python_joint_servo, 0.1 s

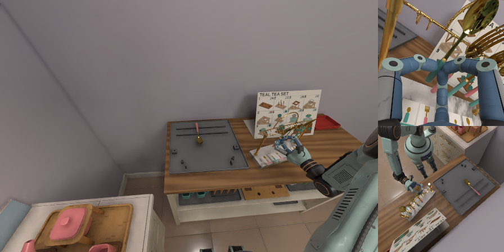R joints 53 45 115 -66 -86 105, 478 -297 143, 97 23 -6, 23 -97 3, 5, tips 0 -14 132, 9 6 130, -4 5 131. Torso joints 279. Base. Head -3 44. Camera 55 205 673, 72 -4 -69, -6 -100 0
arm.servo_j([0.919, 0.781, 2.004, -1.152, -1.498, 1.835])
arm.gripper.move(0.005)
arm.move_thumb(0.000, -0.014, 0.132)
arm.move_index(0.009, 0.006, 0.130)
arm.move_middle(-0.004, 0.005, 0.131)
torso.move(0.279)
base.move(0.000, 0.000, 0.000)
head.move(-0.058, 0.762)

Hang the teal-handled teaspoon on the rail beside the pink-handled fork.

arm.servo_j([0.894, 0.790, 1.968, -1.150, -1.486, 1.855])
arm.gripper.move(0.000)
arm.move_thumb(0.000, -0.009, 0.129)
arm.move_index(0.005, 0.003, 0.127)
arm.move_middle(0.000, 0.000, 0.127)
